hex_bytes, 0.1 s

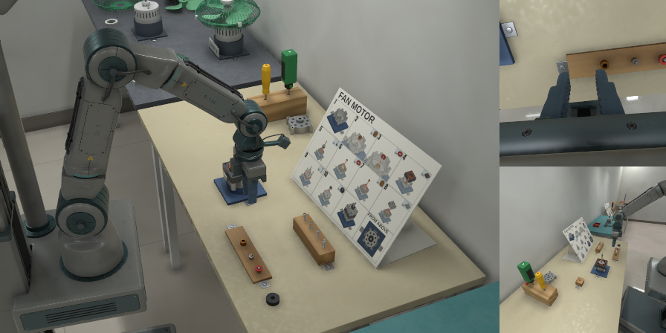R -9 976 1219, 0 100 0, 34 0 -94, 28. Base. Camera 1112, -1 59 81, 100 1 0

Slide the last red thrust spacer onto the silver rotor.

7E591F8867FB7F98E9BF9800800800
